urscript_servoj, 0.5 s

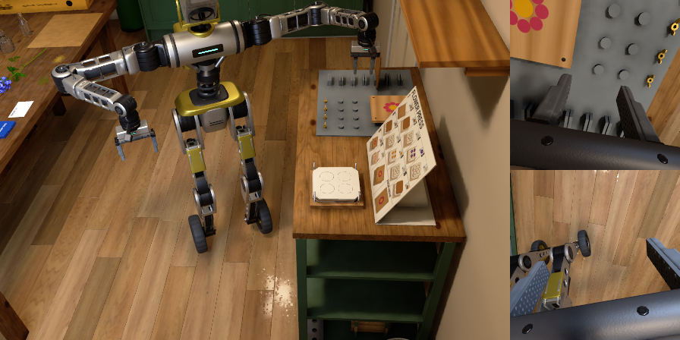R joints 91 89 -98 131 -94 85 -137, 299 -340 124, 0 0 -100, 0 -100 0, 110. L joints 107 112 -94 98 87 -103 -40, 226 592 187, 0 -2 -100, -42 -91 2, 52. Torso joints 458. Base. Camera 1783 -289 1253, -72 18 -67, 31 95 -8
servoj([1.5914, 1.5545, -1.7084, 2.2941, -1.6472, 1.4821, -2.3978]) # right
rq_move(0) # right
servoj([1.8631, 1.9592, -1.6323, 1.7048, 1.5114, -1.8024, -0.6919]) # left
rq_move(134) # left
set_torso([0.458])
set_base([0.000, 0.000, 0.0000])

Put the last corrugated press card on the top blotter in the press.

servoj([1.5887, 1.5531, -1.7112, 2.2935, -1.6511, 1.4786, -2.3967]) # right
servoj([1.6631, 2.0284, -1.4529, 1.3513, 1.4973, -1.7859, -1.1226]) # left
set_torso([0.459])
set_base([0.000, 0.000, -0.0001])
